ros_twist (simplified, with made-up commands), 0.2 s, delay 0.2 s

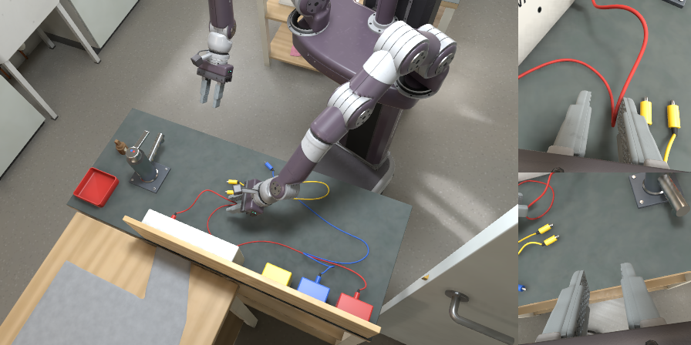R 434 -277 186, 62 17 -77, 25 -97 -1, 34. L 613 -39 53, 42 -60 -68, -82 -57 0, 30. Base. Camera 828 396 1163, -28 -36 -89, -66 75 -9

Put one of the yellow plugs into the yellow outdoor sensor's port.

right_twist: {linear: {x: 0.000, y: 0.000, z: 0.000}, angular: {x: 0.00, y: 0.00, z: 0.00}}
right_gripper: {position: 0.034}
left_twist: {linear: {x: -0.076, y: -0.089, z: -0.013}, angular: {x: 0.00, y: -0.02, z: 0.01}}
left_gripper: {position: 0.045}
cmd_vel: {linear: {x: 0.000, y: 0.000}, angular: {z: 0.00}}
